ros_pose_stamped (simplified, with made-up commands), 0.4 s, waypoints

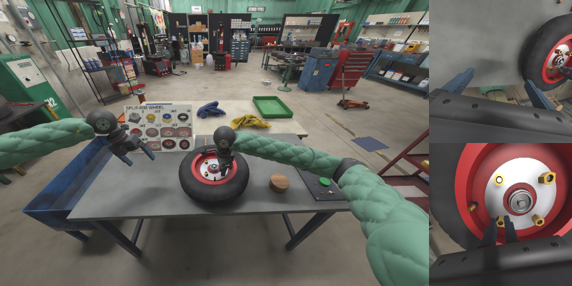R 592 -61 884, 0 0 -100, 98 19 0, 17. L 603 302 968, 0 -34 -94, -6 -94 34, 110. Base. Camera 148 -1 1427, 77 -4 -63, -5 -100 0
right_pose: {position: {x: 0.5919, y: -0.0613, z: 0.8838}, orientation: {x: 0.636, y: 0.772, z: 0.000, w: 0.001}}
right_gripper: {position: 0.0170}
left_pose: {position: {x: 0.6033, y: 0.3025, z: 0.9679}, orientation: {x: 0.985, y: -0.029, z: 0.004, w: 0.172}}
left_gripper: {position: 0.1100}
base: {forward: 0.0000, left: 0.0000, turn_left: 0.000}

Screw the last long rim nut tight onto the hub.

right_pose: {position: {x: 0.5905, y: -0.0624, z: 0.8857}, orientation: {x: 0.643, y: 0.766, z: -0.001, w: 0.001}}
right_gripper: {position: 0.0320}
left_pose: {position: {x: 0.6031, y: 0.3025, z: 0.9680}, orientation: {x: 0.985, y: -0.029, z: 0.004, w: 0.171}}
